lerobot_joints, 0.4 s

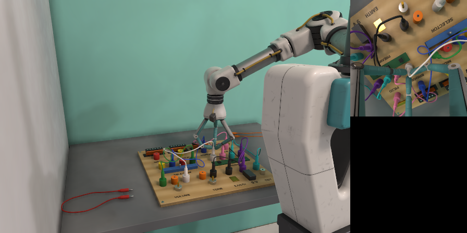R joints 112 33 -125 110 99 -63 48, 562 -133 42, -1 0 -100, 93 37 -1, 10, tips 0 -11 168, 10 6 168, -10 6 168. Torso joints 333. Base. Camera -262 416 516, 86 -40 -31, -43 -90 -1
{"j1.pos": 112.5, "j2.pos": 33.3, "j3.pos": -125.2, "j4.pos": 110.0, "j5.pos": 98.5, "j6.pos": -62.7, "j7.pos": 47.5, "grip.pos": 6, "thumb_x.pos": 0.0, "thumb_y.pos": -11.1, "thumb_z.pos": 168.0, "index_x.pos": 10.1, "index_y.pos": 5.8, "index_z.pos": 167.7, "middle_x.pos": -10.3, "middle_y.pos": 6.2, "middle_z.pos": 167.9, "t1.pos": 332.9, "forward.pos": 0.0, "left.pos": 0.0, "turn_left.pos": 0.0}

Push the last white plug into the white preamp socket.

{"j1.pos": 112.5, "j2.pos": 33.5, "j3.pos": -125.0, "j4.pos": 110.0, "j5.pos": 98.6, "j6.pos": -62.8, "j7.pos": 47.4, "grip.pos": 1, "thumb_x.pos": 0.0, "thumb_y.pos": -7.8, "thumb_z.pos": 167.2, "index_x.pos": 8.9, "index_y.pos": 5.1, "index_z.pos": 166.9, "middle_x.pos": -3.2, "middle_y.pos": 1.9, "middle_z.pos": 167.9, "t1.pos": 332.9, "forward.pos": 0.0, "left.pos": -0.1, "turn_left.pos": 0.0}
